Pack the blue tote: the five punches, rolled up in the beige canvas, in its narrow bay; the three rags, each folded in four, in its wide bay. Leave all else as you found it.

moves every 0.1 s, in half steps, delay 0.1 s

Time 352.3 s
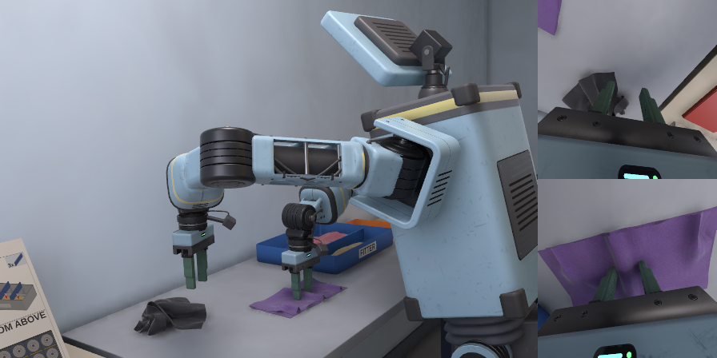C508 R514638624500600500437500423032e569565675 L453608566500600500466500406045e480530499

R502506499500500500497
hold
hold
R501504502
R501504502500500500490
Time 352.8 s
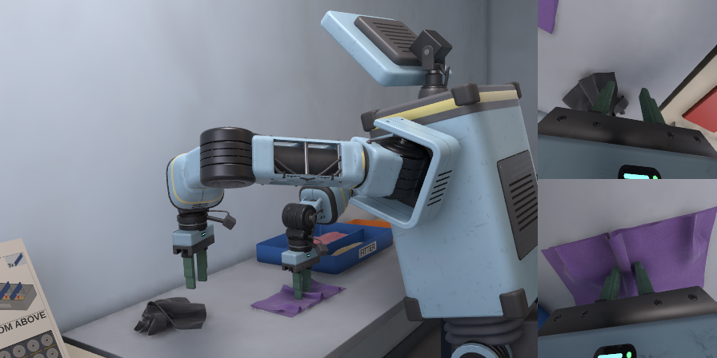C508 R514638624500600500437500423026e569565675 L453608566500600500466500406045e480530499

R500506500500500500490
R500506500500500500497
hold
hold
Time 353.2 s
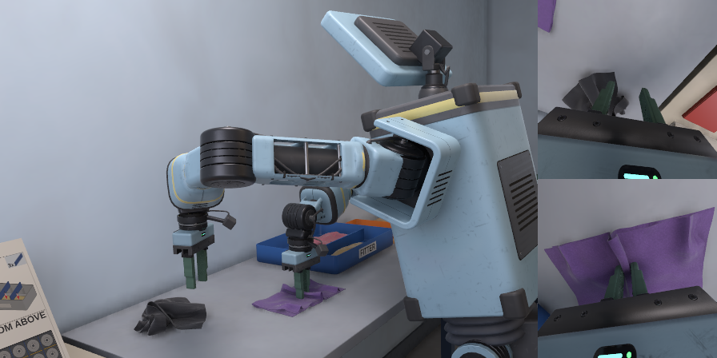C508 R514638624500600500436500423014e569565675 L453608566500600500466500406045e480530499

hold
R502504499499500498493
R502506499499500498493
R500506500500500500495
R500506500500498500495
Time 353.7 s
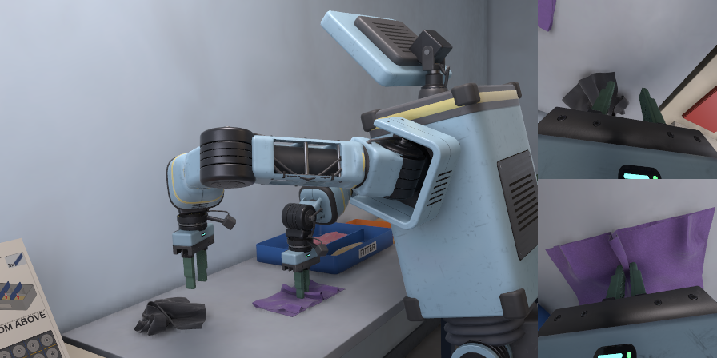C508 R514638624500600500436500423009e569565675 L453608566500600500466500406045e480530499

R500504500500498500495
hold
R500506500
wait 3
R500486500500500500506
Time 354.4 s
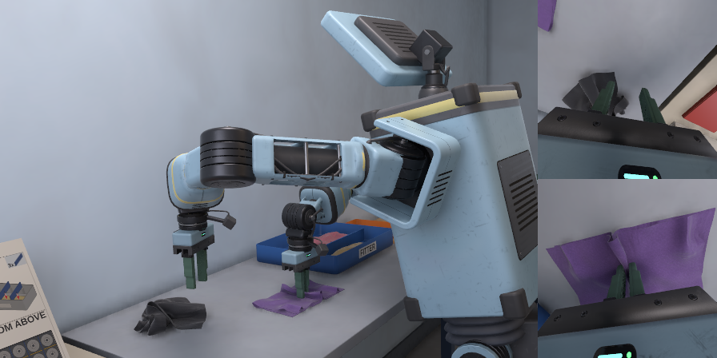C508 R514638624500600500437500422008e569565675 L453608566500600500466500406045e480530499

R500472500500502500500
R500462500500502500506
R500458500
R500454500
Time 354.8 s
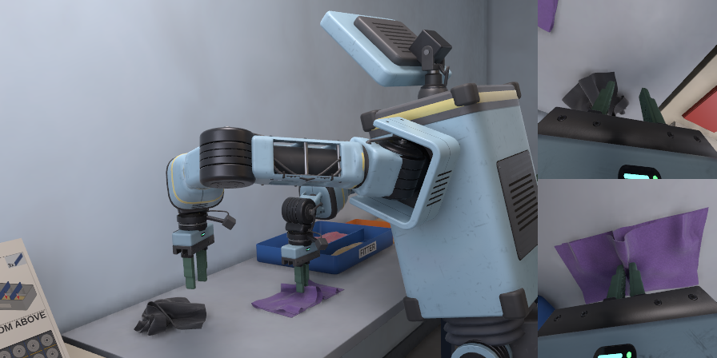C508 R514633624500600500436500423009e569563676 L453608566500600500466500406045e480530499

R501452502
R498444504500500500497
R498440504
R497434505
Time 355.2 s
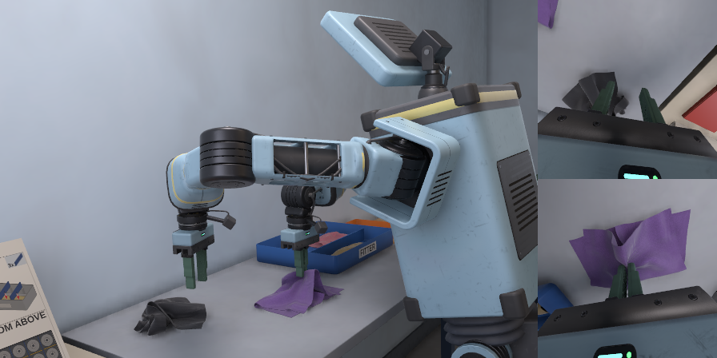C508 R514622624500600500436500423002e568557678 L453608566500600500466500406045e480530499

R495434509
R491442512
R491452515500500500506
R489462519
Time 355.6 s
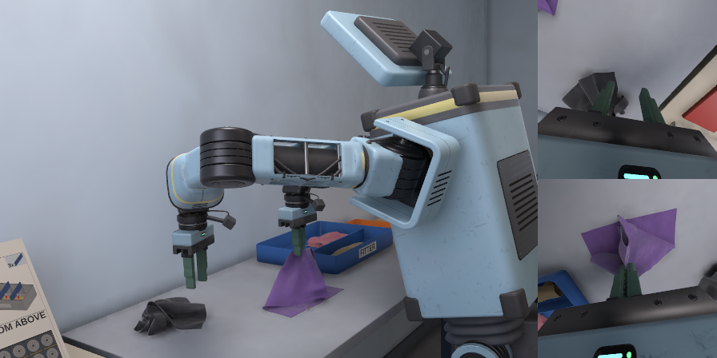C508 R513608626500600500437500423002e568549680 L453608566500600500466500406045e480530499

R485472522
R479478529
R473478537
R465480543
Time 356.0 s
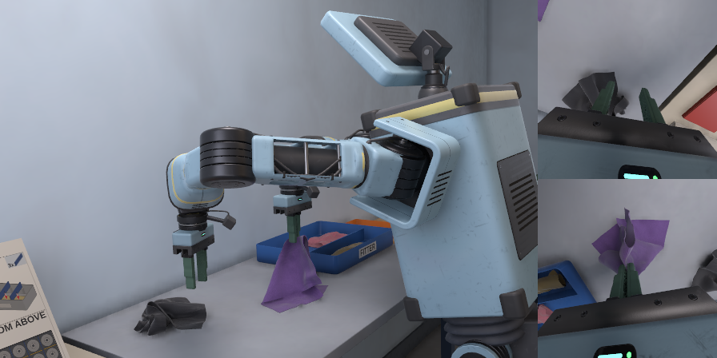C508 R510601631500600499436499423002e569546681 L453608566500600500466500406045e480530499

R462482548
R457484555
R451486561
R447490565
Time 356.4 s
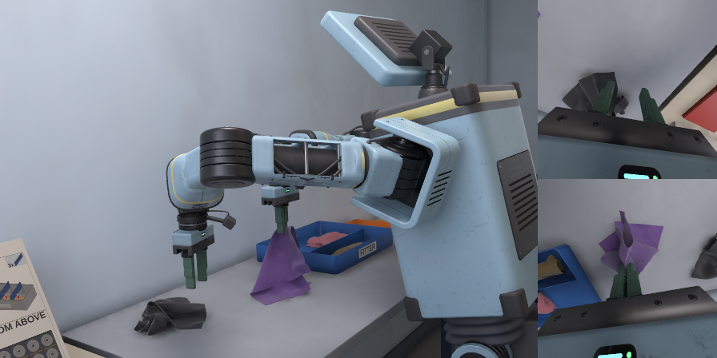C508 R502596642500600499436499423002e568543680 L453608566500600500466500406045e480530499

R443492570503500500500
R443496570
R445498569
R460500549
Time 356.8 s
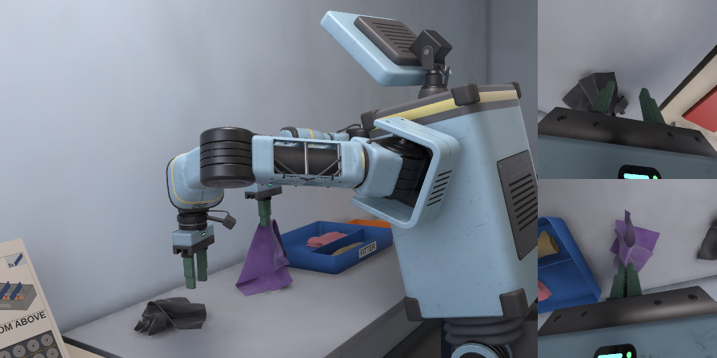C508 R490594656500600500436500423002e564542675 L453608566500600500466500406045e480530499

R483500521
R497500502
R502500499500500500500
R500500500
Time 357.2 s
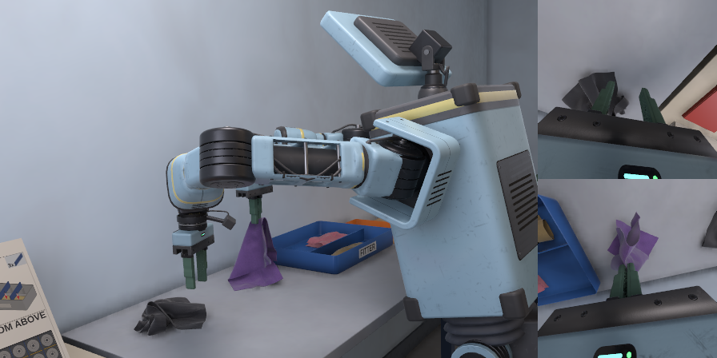C508 R485594663500600500436500423002e561541670 L453608566500600500466500406045e480530499

hold
hold
B500497500
B500490500
